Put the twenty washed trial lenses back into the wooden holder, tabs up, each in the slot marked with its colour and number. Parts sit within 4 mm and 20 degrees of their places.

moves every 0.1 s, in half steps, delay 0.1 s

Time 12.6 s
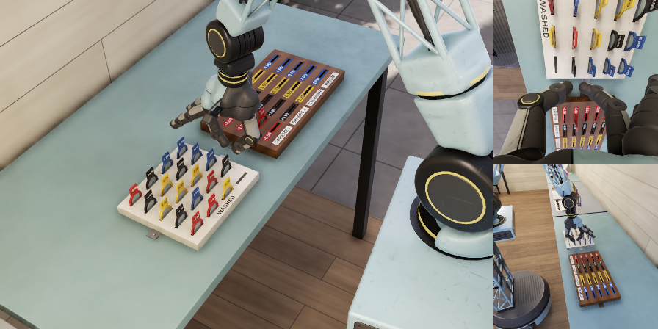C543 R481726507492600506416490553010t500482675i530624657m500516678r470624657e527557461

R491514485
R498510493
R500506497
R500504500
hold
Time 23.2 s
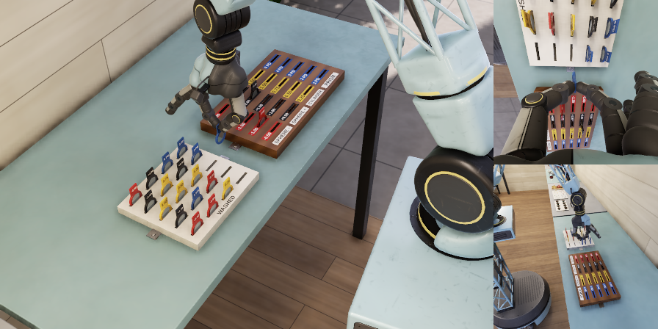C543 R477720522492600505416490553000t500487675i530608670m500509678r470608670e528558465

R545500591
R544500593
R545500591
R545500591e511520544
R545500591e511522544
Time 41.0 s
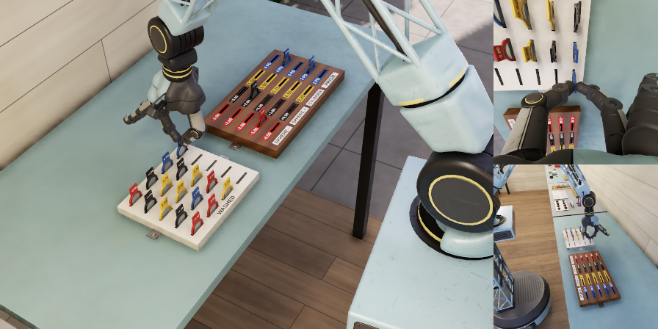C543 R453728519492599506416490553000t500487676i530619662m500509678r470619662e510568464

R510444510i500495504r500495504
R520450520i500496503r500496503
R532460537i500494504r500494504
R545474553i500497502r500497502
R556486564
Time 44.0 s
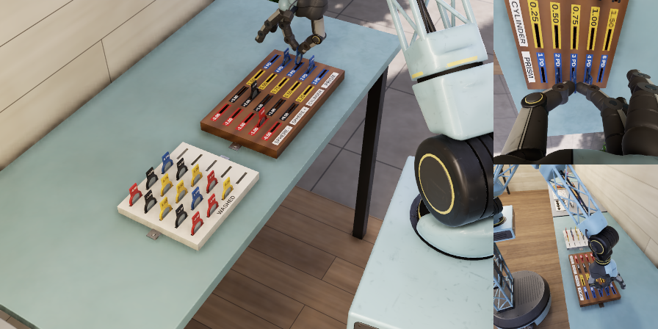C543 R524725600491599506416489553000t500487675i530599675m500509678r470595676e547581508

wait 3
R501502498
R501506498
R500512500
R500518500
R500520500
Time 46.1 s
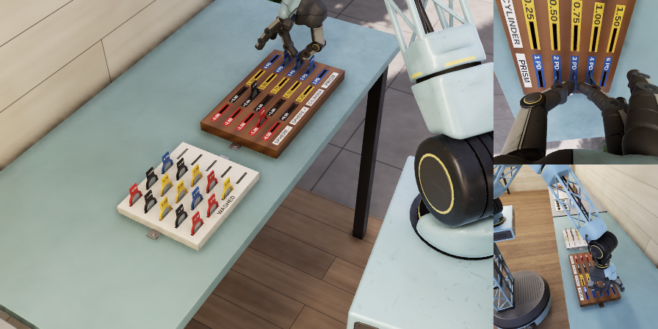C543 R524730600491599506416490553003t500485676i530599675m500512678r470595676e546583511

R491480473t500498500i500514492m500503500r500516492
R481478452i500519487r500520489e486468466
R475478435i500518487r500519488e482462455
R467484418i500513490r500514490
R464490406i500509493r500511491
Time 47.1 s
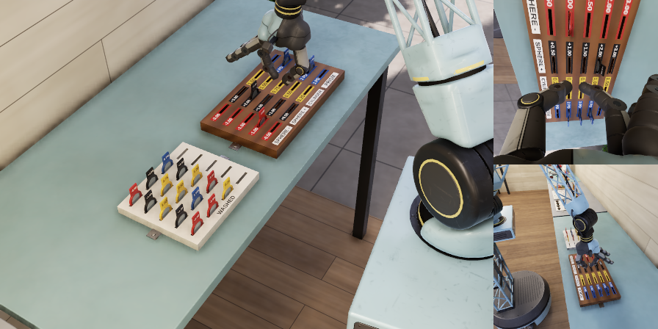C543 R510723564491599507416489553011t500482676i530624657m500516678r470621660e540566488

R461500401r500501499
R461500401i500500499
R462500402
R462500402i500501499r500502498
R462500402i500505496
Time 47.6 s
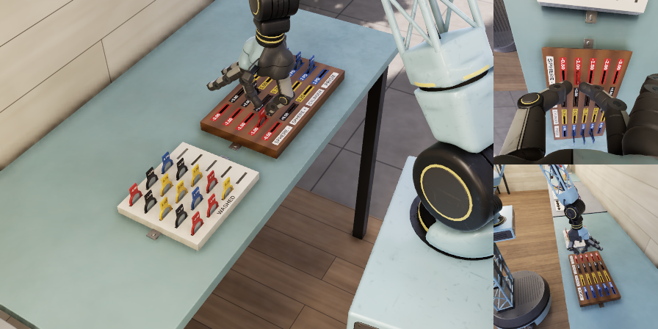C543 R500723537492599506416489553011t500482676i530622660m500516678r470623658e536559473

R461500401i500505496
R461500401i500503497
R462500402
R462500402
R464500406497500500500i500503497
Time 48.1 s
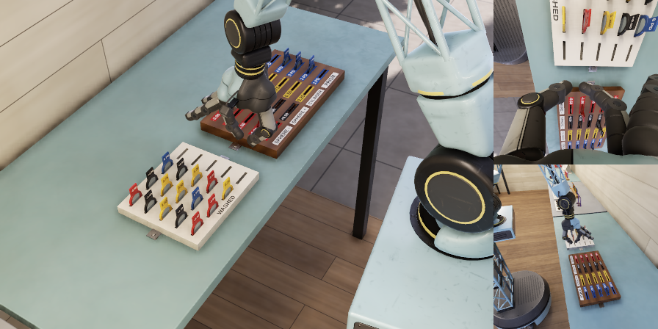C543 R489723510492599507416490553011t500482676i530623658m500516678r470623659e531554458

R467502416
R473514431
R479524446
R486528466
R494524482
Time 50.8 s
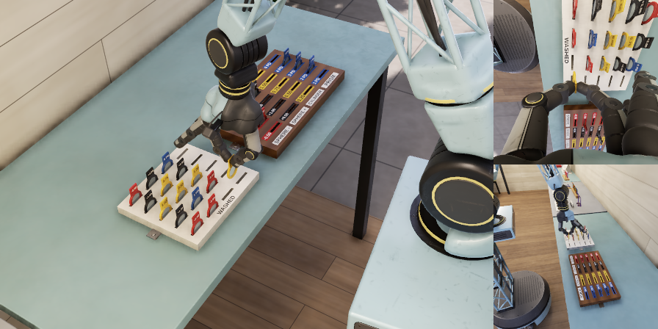C543 R484720493492599505416490553000t500488675i530608670m500509678r470609669e530551446

R551502591i500495503r500494504
R553500595i500493504r500494504
R551500593i500494503r500494503
R552500592r500498501
R554500593i500497501
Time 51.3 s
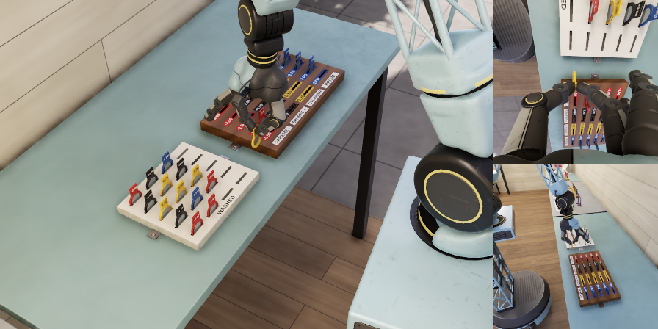C543 R498720518491600505416490553000t500488675i530601674m500509678r470600674e536553460

R551498593i500496502r500499500
R551498593
R552500592i500496502
R552500592r500497501
R552502592
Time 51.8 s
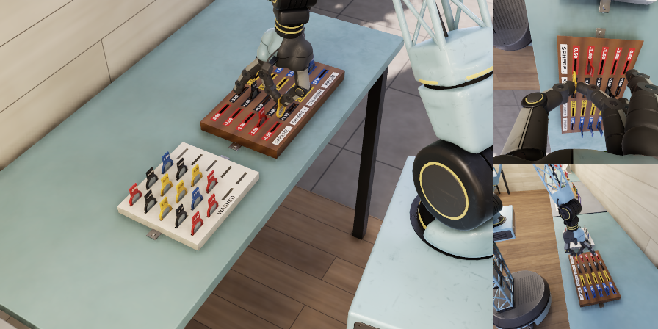C543 R512720543491600505416490553000t500488675i530596676m500509678r470599675e542557474

R551504593r500496501
R549508587
R544510580
R536512564
R529512551
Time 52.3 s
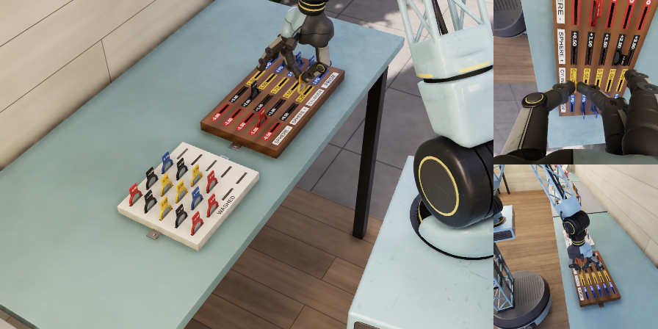C543 R525722567491600505416490553000t500488675i530595676m500509678r470594676e547564489

R518510532
R509506517
R503504505
R502504501
R500504500
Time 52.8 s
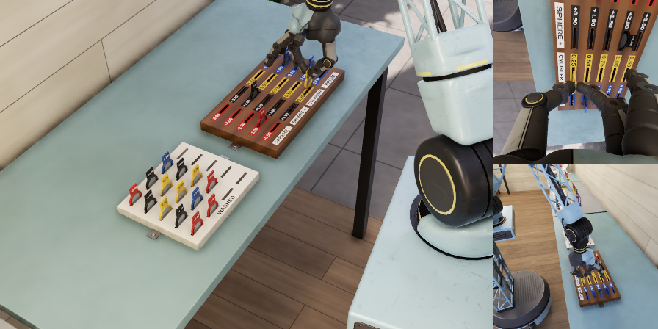C543 R528724573491599505416490553000t500488675i530595676m500509678r470594676e549567494

hold
hold
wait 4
R498504499
R498508499
R500514500
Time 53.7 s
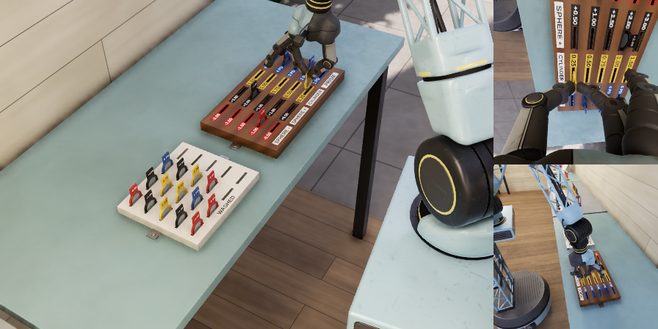C543 R528725573491599505416490553000t500488675i530595676m500509678r470594676e549568495

R500518500
R500520500
R500518500
R500510500
R500504500
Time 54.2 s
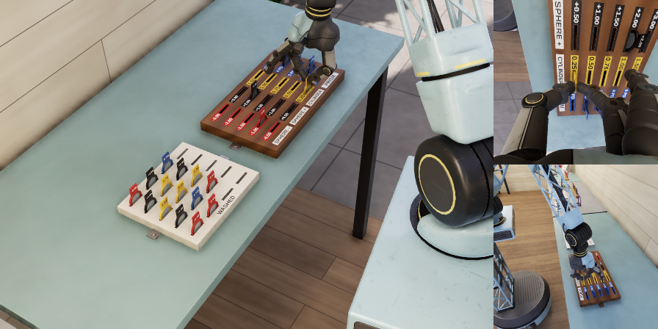C543 R528730573491599505416490553000t500488675i530595676m500509678r470594676e548570498

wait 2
Rt500507497m500490496
R500502500t500502499m500497499
Rt500499500m500501500
hold
Rt500499500
R498500499t500499500m500501500
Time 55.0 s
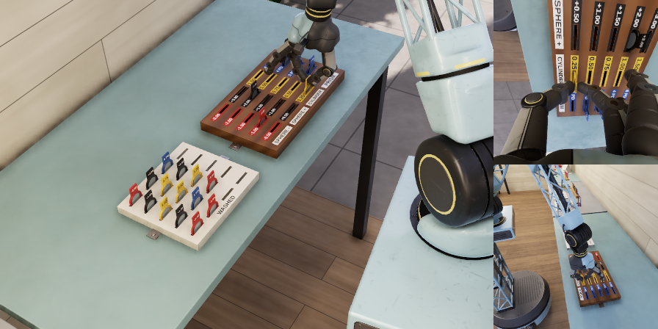C543 R528730573491599505416490553001t500487676i530595676m500511678r470594676e548570498

R498494499t500496500i500504498m500503500r500504498
R500486497t500495500m500505500
R494478488t500496500i500507497m500504500r500507497
R484474475t500498500i500516491r500516491
R469474458i500516490r500519489
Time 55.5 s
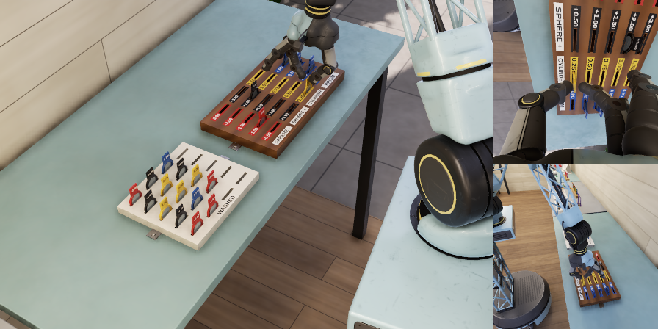C543 R527727571491599505416490553010t500482676i530601674m500515678r470600674e548569496

R459480442i500514490r500515490e476474453
R448488426i500512491r500511492
R443496417i500510492r500509493
R440500415i500507494r500506495
R438502413i500503497r500505496
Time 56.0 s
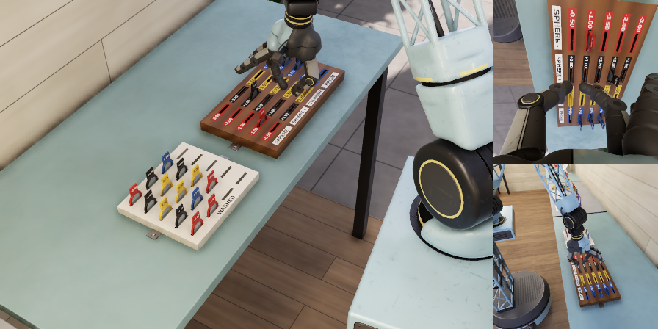C543 R515723553491599506416490553011t500482676i530622659m500516678r470621660e543562484

R438500411i500504496
R439500412
R438500413
R438500413
R439500412
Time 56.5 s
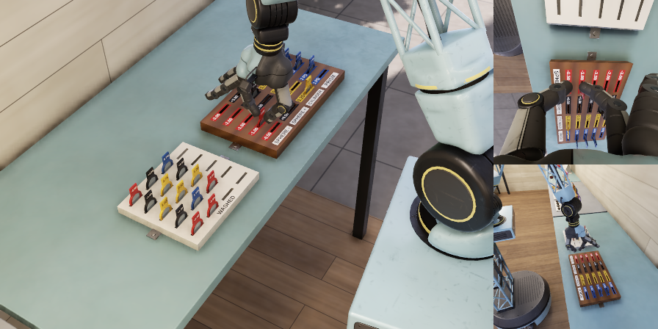C543 R498724529492599506416490553011t500482676i530621660m500516678r470625657e535558471

R439500412
R438504413
R438508413
R443512417
R448516424
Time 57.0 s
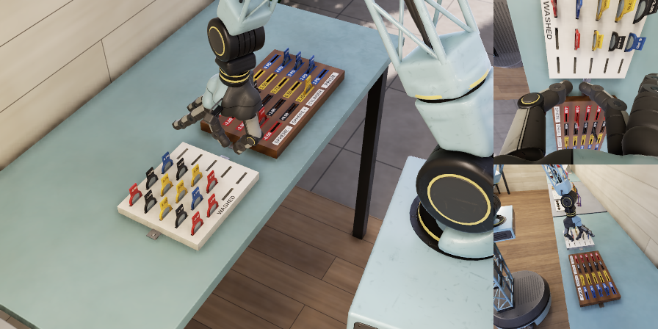C543 R481725505492600506416490553011t500482676i530621660m500516678r470625657e526556457

R457518438
R467518454
R481514470
R489510481
R493508492
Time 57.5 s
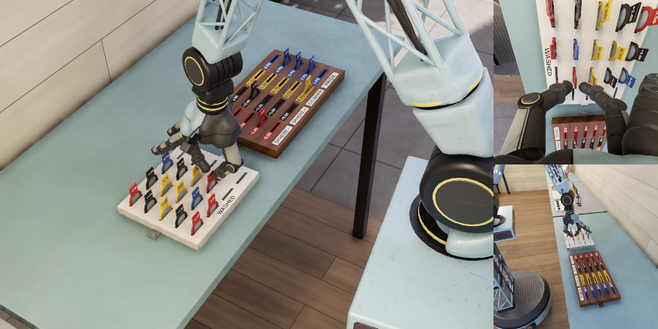C543 R472729492492600506416490553011t500482676i530621660m500516678r470625657e518558450

R498506499
R502504501
hold
hold
hold
hold
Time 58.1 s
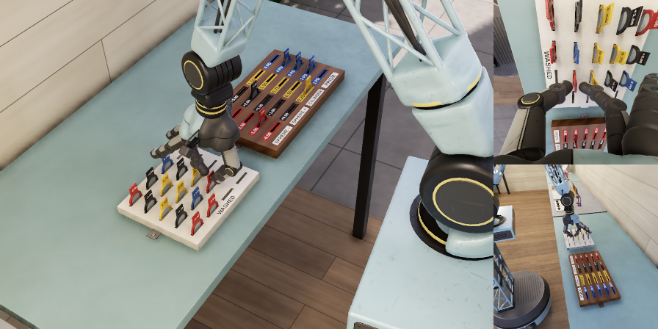C543 R472730491492600506416490553011t500482676i530621660m500516678r470625657e517558451

R499500502t500503500i500504496m500497500
R499502502t500505500m500495500
hold
Rt500505500i500504496m500495500
Rt500505500m500495500
Rt500501500m500499500
R500492500t500503498i500504497m500494497r500498502
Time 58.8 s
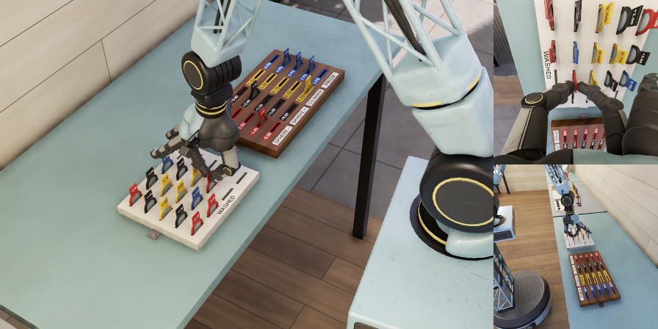C543 R472730492492600506416490553001t500487676i530620661m500511679r470625657e517559451

R500480500t500506497i500500499m500488494r500494505
R501468498t500509496i500495504m500485493r500493506
R502460501i500492506r500492506e519482472
R502462514t500509496i500492506r500492506e519484479
R501468528i500492506r500492506
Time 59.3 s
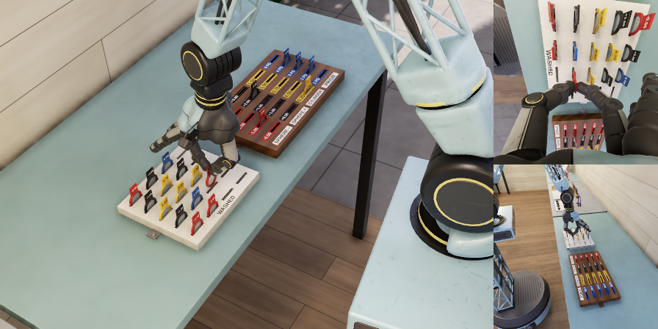C543 R472724492492599506416490553000t500488675i530617663m500509678r470618662e521555447

R504482554i500492505r500492505
R506494573i500492505r500492505
R507502592i500492505r500492505
R507500605i500492505r500492505
R509498609i500493504r500492505
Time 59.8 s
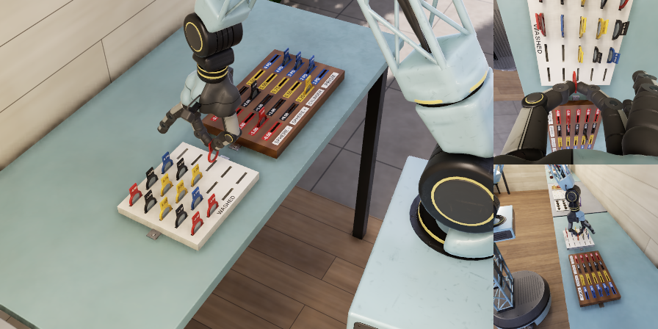C543 R473720508492600505416490553000t500488675i530605671m500509678r470606670e522556453

R509500609i500496502r500492504
R509502609
R507504607
R507508602i500498500r500497501
R506512593
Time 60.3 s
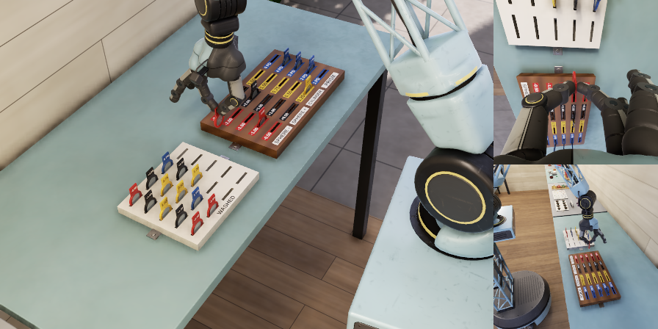C543 R475720537492600505416491553000t500488675i530599675m500509678r470596676e521563470

R506512576i500497501
R504510559
R503508538
R501506521
R502506507
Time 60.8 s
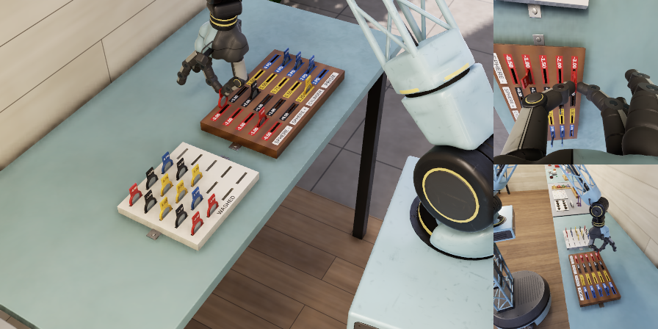C543 R476723556492600505416490553000t500488675i530596676m500509678r470594676e520571482

R502504501502500501500
R500502500
R498502499
hold
hold
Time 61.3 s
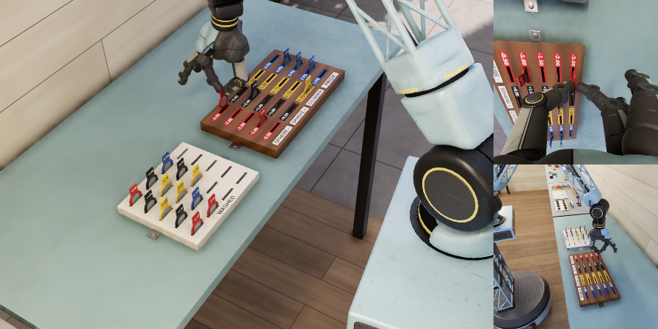C543 R476725557491599505416490553000t500488675i530595676m500509678r470594676e520572483

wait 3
R502502501
R502506501
R502512501
R500518500
R500520500
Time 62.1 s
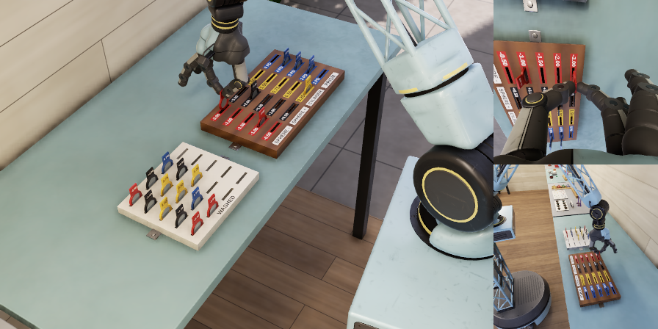C543 R477726557491599505416490553000t500488675i530595676m500509678r470594676e520572483

R500518500
R501512498
hold
hold
hold
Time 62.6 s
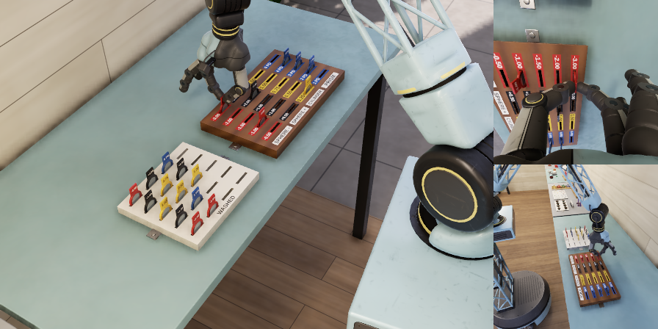C543 R477730557491599505416490553000t500488675i530595676m500509678r470594676e519574485

Rt500504498m500493497
R500502500t500501500m500499500
Rt500499500m500501500
hold
Rt500499500m500501500
R500500500t500498500
R500494500t500495500m500504500
R498488499m500504499
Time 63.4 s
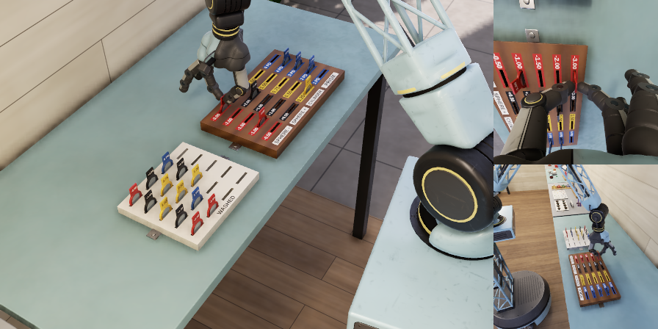C543 R477730557491599505416490553002t500486676i530595676m500512678r470594676e519574485

R497480488t500497500i500507497r500507497
R494476472i500516491m500502500r500516491
R490474451i500519489r500517491
R486474433i500516489r500516490
R481482414i500515489r500514490
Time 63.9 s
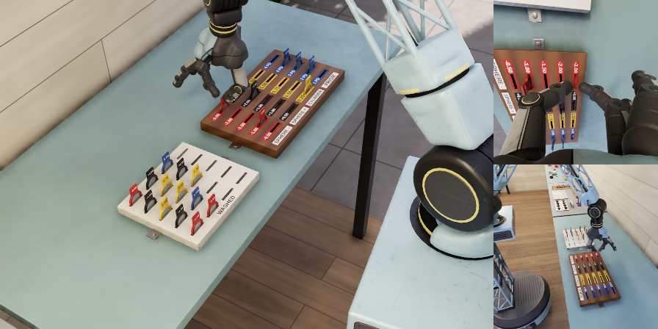C543 R475725552491599506416489553010t500482676i530608669m500516678r470607670e520570480

R478488404r500513490
R476494400i500507494e488476437
R479498400t500499500
R478500399
R478500402r500501499
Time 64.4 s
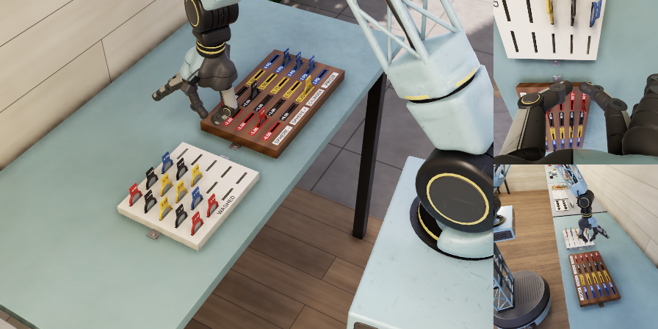C543 R470722526491599506416489553011t500482676i530623658m500516678r470624658e519562464

R479500407498500499500i500501499
R481504414
R484516429
R488530445
R492536465
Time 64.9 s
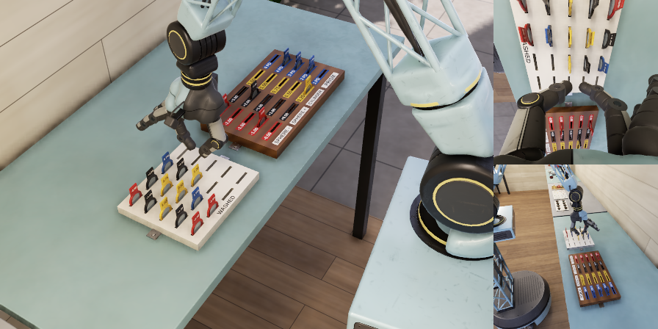C543 R465723502492599506416490553011t500482676i530624657m500516678r470625657e517559451

R495532481
R499520492
R500510497
R500504500
hold
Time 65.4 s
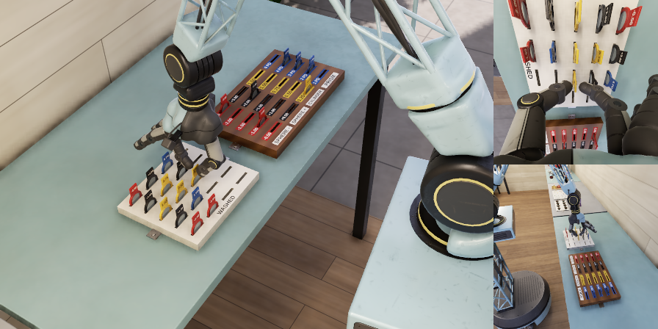C543 R463730497492600506416490553011t500481676i530625657m500516678r470625657e512562451

hold
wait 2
R502500501t500503500m500497500
Rt500505500m500496500
Rm500496500
Rt500505500m500495500
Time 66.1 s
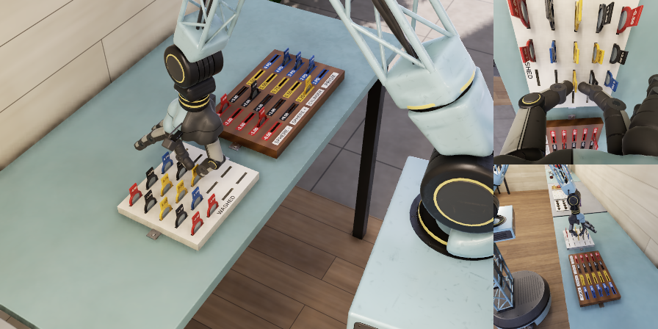C543 R463730497492600505416490553006t500484676i530625657m500514678r470625657e512562452

Rt500505500m500495500
R500498500t500505500m500495500
R500488500t500502499i500500501m500497498
R500476500t500504497i500496504m500491495r500495504
R500460500t500508496i500493506m500486493r500493506
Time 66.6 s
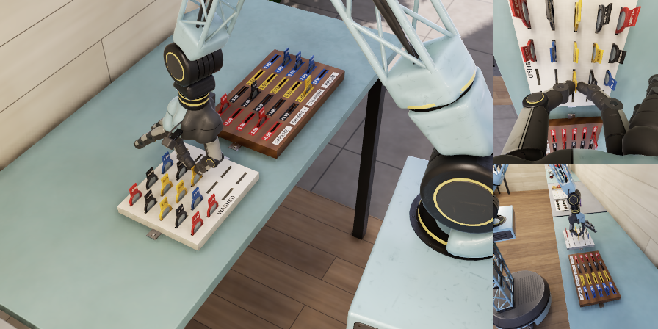C543 R463729497492600506416490553000t500488676i530625657m500511678r470624657e513561451

R502448501t500508496i500493506r500493506
R506444512t500509496i500492506r500492506
R515450527i500492506r500492506
R523462546i500492506r500492506
R531474565i500492505r500492505
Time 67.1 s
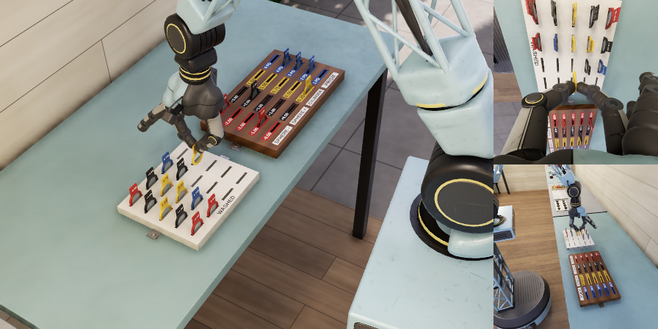C543 R465715501491599506416490553000t500488675i530614666m500510677r470613666e521555447

R537486582i500492505r500492505
R543496595i500492505r500492505
R546500597i500492505r500492505
R546500597i500492504r500493504
R544500596e504516546
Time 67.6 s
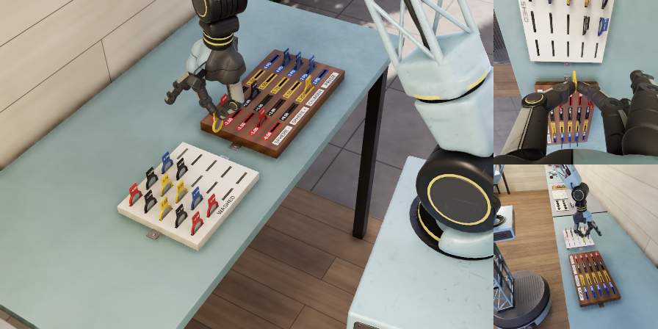C543 R476713524492600505416490553000t500488675i530602673m500510677r470601674e526556457

R546500597
R544500596i500497501
R546500597
R546500597
R546500597
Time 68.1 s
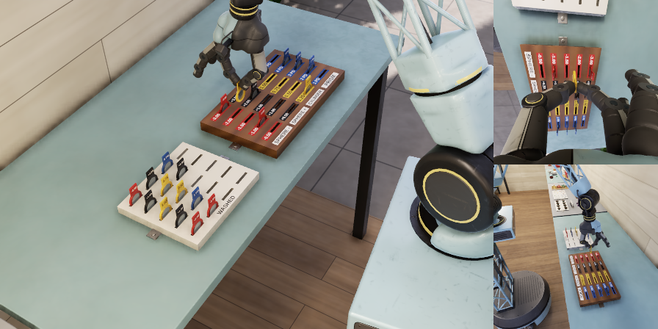C543 R489713551491600505416490553000t500488675i530596676m500510677r470598675e529561472

R546498597
R544502596
R541512590
R539526584
R533538569
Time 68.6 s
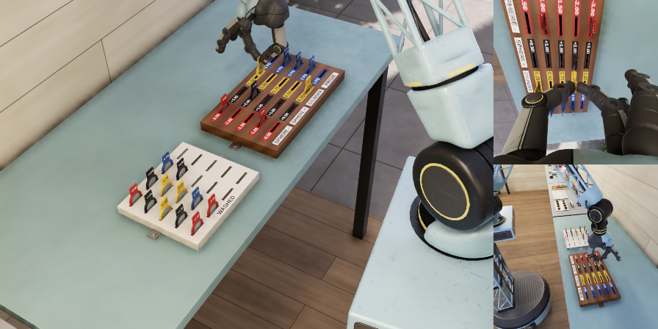C543 R500715577491600504416490553000t500488675i530595676m500510677r470598675e532569488

R525542553
R515534532503500500500
R508524516
R503514505
R502508501
